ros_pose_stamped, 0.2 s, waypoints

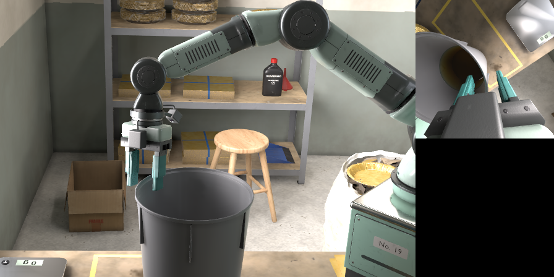R 426 410 265, -13 16 -98, 96 26 -8, 52. Camera -478 1250 865, 61 -70 -38, -74 -67 4
pose: {position: {x: 0.4261, y: 0.4097, z: 0.2651}, orientation: {x: -0.606, y: -0.789, z: -0.025, w: 0.099}}
gripper: {position: 0.0517}

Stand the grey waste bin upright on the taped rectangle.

pose: {position: {x: 0.4296, y: 0.3940, z: 0.2656}, orientation: {x: -0.659, y: -0.739, z: -0.054, w: 0.125}}
